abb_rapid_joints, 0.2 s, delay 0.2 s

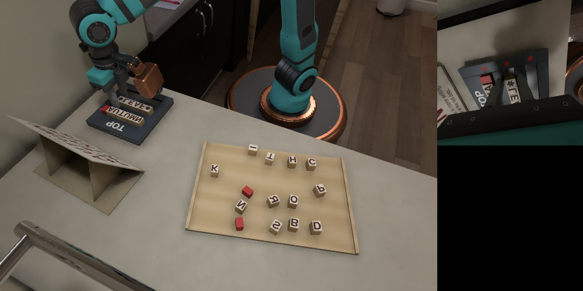R joints 51 13 100 0 68 -125, 503 -546 818, 0 0 -100, -96 27 0, 30. Camera 1045 -190 1363, -61 -8 -79, -15 99 2
MoveAbsJ [51.0,12.7,99.5,0.0,67.6,-125.1], vmax, fine, tool0;
g_MoveTo 29.8;

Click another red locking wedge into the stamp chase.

MoveAbsJ [50.8,12.0,98.1,0.0,69.7,-125.4], vmax, fine, tool0;
